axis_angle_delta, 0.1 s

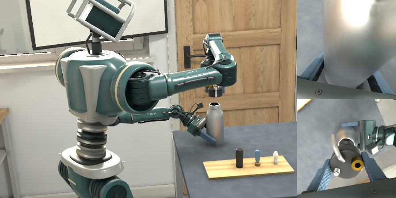R 520 -113 241, 0 -1 -100, -58 81 -1, 59. L 511 -122 27, 40 -78 -49, -89 -46 0, 74. Base. Camera -828 -1469 822, 56 77 -30, 79 -61 -6

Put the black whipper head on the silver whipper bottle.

right position: -0.8 -0.4 -1.8; rotation: 0.13 -0.06 0.99 3.9; gripper: 5.0
left position: 0.0 0.0 0.0; rotation: 0.57 0.72 0.38 0.1; gripper: 6.4
base: 0.0 0.0 0.0
